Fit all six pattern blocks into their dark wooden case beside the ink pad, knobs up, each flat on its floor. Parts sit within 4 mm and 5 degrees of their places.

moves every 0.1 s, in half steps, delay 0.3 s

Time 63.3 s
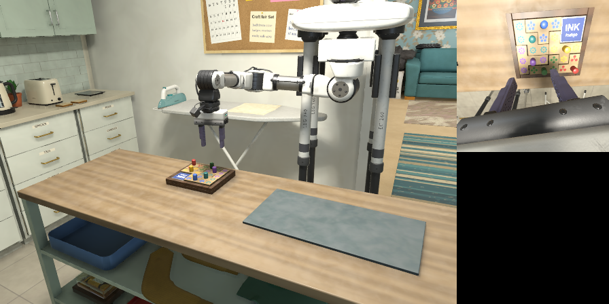C520 R481595528500600500406500534060e525551606

hold
hold
hold
hold
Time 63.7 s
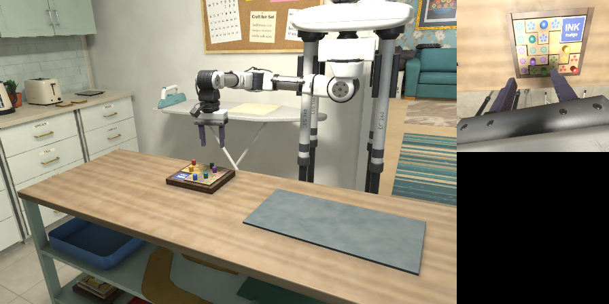C520 R481596528500600500406500534060e525551606

hold
hold
hold
hold
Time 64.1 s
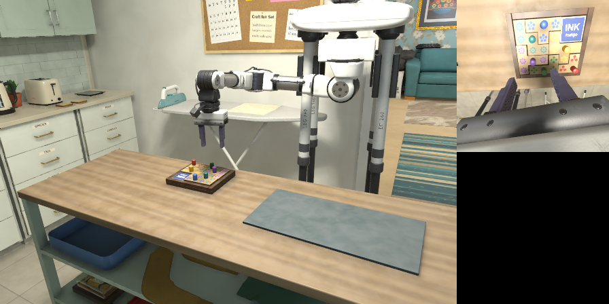C520 R481596528500600500406500534060e525551606

done
